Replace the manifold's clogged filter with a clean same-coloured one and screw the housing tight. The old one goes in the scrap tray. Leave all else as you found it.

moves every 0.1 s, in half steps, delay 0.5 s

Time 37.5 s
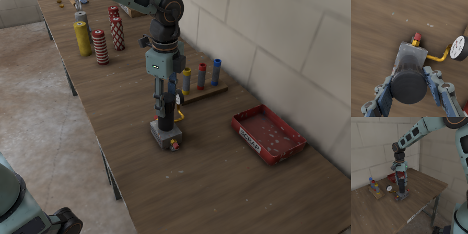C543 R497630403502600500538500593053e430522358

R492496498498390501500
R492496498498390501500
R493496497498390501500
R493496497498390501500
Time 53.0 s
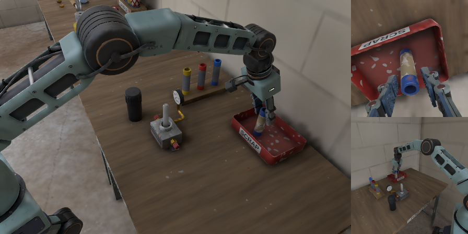C543 R573643408533593514458500591045e473557359

R473424492
R466416497
R459418518502496499500
R455434543502490499500
R456460570502488496500
R460484586501486494500
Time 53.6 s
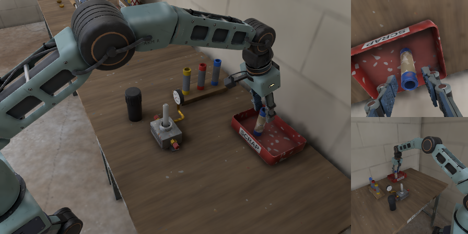C543 R571637407533593515458501591051e471553358

R461496595503484493500
R461500595504484495500
R461500595504484495500
R463500594504484495500
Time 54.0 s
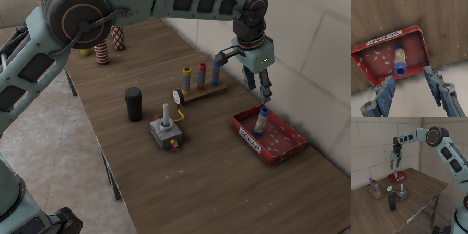C543 R562620411533593517455500589055e463543356

R464504595505484494500
R465506594505486494500
R465518590507486495500
R468528583507486495500
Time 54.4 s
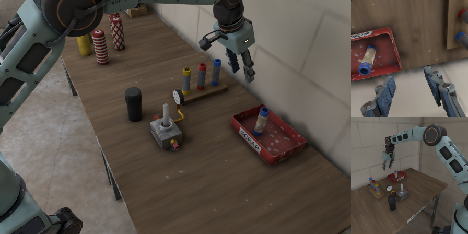C543 R555618428535591522447501585055e459541363

R474530564505488497500
R484524543503492498500
R492514520
R499504506
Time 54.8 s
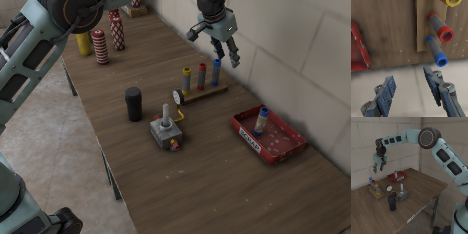C543 R545619452536589529436501577055e457545371

hold
hold
R503520501
R504538502
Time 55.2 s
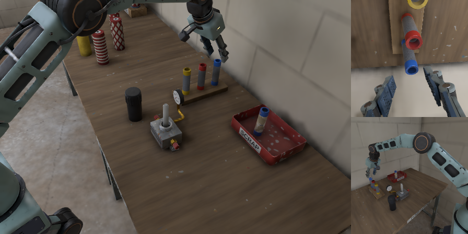C543 R540624465536587535430500572055e456549377

R511550509
R516544516
R515536514
R511524509
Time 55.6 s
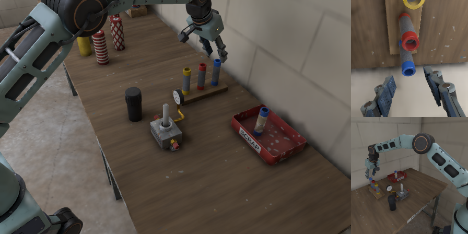C543 R539625467535587535430500571055e456549377

R505512504
R501504502
hold
R500500500499500498460
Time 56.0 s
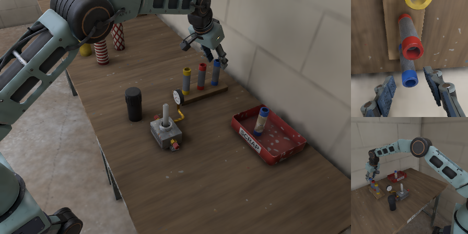C543 R541634469535587535430500571055e459555380

R500500500500500500460
R500500500500500500460
R500500500500500500466
hold
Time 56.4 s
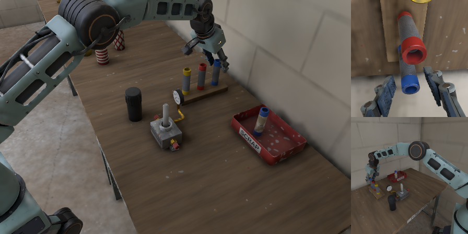C543 R543638470535587535430500571055e460558381

R500500500
hold
hold
hold
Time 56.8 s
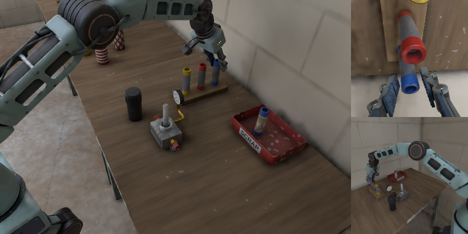C543 R543638470536586535430500571035e460558381

R500472500
R500442500
R499416498
R498404501
R498394501
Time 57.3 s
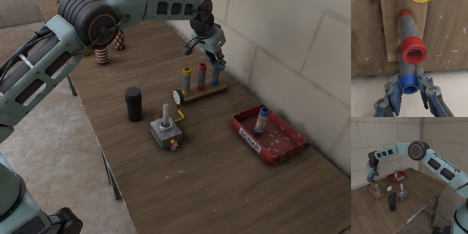C543 R543638470536587535430500571026e460558381

R498396497
R486406480500498500500
R474420462500494500500
R461448440500490500500e472416427
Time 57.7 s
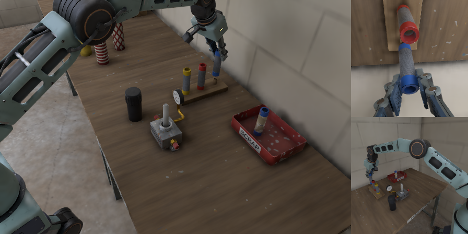C543 R543624470536586535429500571026e459555381

R449480426500486500500
R443498418498486501500
R438502414498486501500
R438506414499484503500
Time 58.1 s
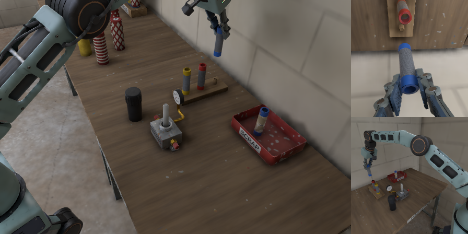C543 R541605469535587535429500570026e456552379

R439506411498484504500
R439504411497484502500
R440504413497484502500
R440504413499484503500
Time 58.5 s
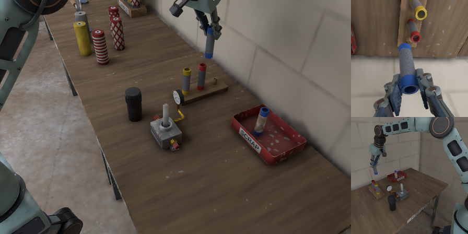C543 R531597453533586539423501564026e448532362

R441504414499486503500
R441504414497486502500
R442504419497484502500
R451504432499486503500
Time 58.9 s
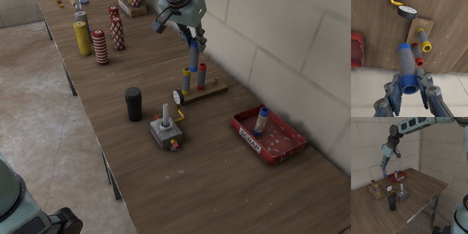C543 R516598431528586543415501553026e435520345

R465500449499490503500
R481500472
hold
hold
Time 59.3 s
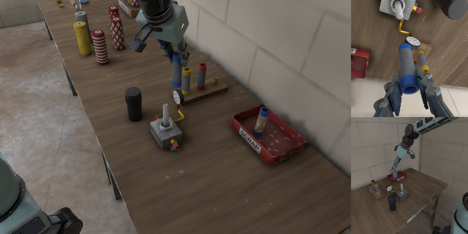C543 R505598414524586545411501545026e418514335

hold
R500524500
R501546502501500497500
R501546502
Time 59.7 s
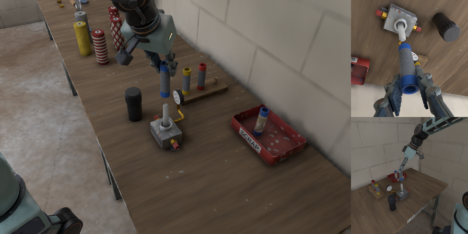C543 R497599403520586546408500539026e407512333

R500534500499500498500
R502528499
R500526500
R500530500
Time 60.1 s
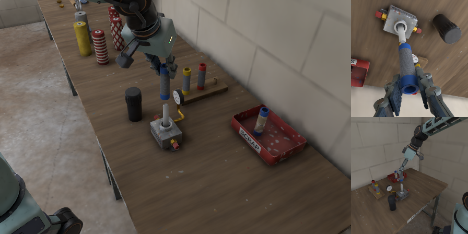C543 R497602403520587546408500539026e408512333

R500538500
R500558500
R500572500
R500566500
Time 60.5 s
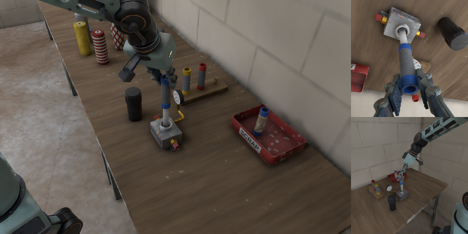C543 R497610403521587546408502539026e411513334

R500550500
R500534500
R500524500
R500512500
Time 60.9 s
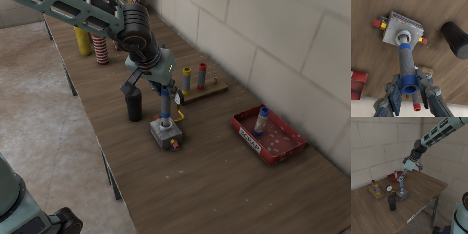C543 R497621403521587546408502539026e416513334

hold
hold
R500500500
hold
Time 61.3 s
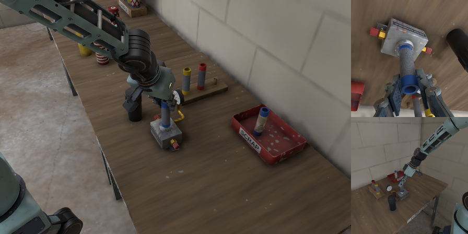C543 R497631403521587546408502539026e424515334

hold
hold
R500500500500500500518
hold
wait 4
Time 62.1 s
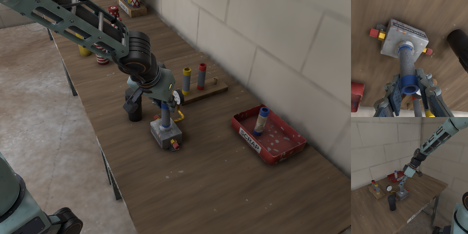C543 R497631403521587546408502539026e424515334

hold
hold
R495478489500500500516
R485456479498498501534
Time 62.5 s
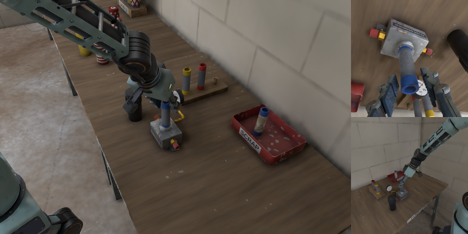C543 R497631403521587546408502539044e424515334

R468442488492494498500
R452446511483490500500
R440468544472486502500
R437496568468482503500
R438508582466480504500
R438508582467480506500
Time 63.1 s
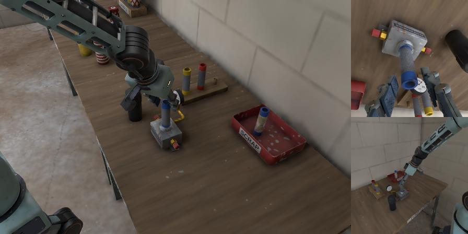C543 R496626401520587545408502538050e419514334

R442516571468478510500
R454526556470476513500
R473532535475478513500
R490528514481484511500
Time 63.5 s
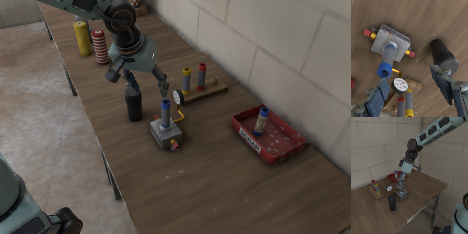C543 R483619409516594531404507527078e413513336

R497516502491492508500
hold
R499500498
hold
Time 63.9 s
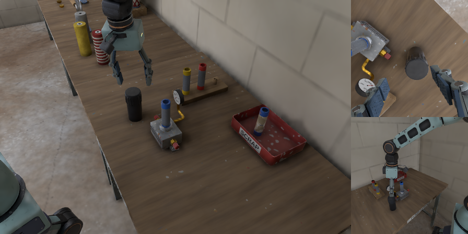C543 R472622423507599511401506511078e427518348

R501504502
R501524502
R501546502
R501556502
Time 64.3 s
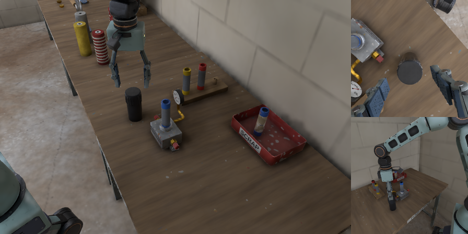C543 R469627426500600499400500501078e434522353

R501556502
R500546500
R500530500
R500514500
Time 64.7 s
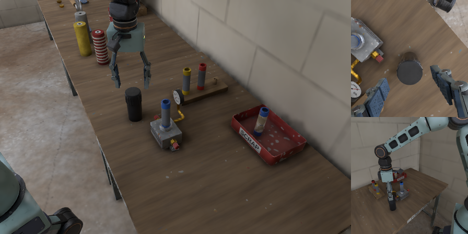C543 R469629426500600500400500501078e435522354

hold
hold
R500498500500498500460
R500500500500498500460
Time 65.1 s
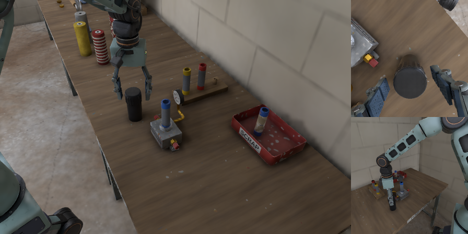C543 R469641427500600500400500501078e439525357

R500500500500500500460
hold
hold
hold
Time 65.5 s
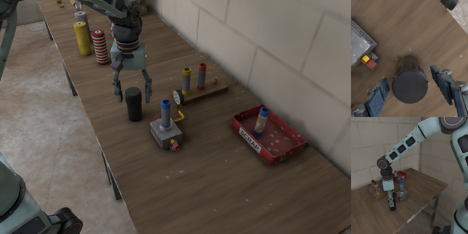C543 R469643427500600500400500501078e440526358

hold
hold
R500476500500484500500
R500448500500466500500
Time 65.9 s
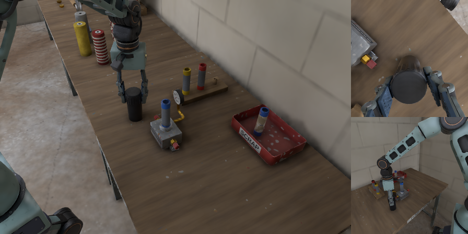C543 R469643427500600500400500500053e440526358

R500420500499452498500
R500404500500442500500
R500398500500438500500
R499398498498436501500e488488472
R502402496498432501500
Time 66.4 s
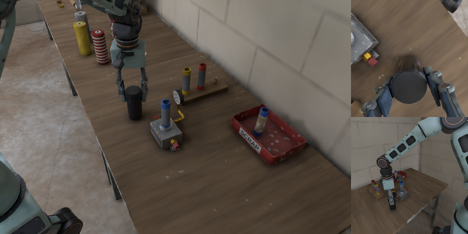C543 R469641427500600500400500496053e439525357

R510406493500428500500
R520424484500424500500
R531442471498418501500
R544466462498418501500
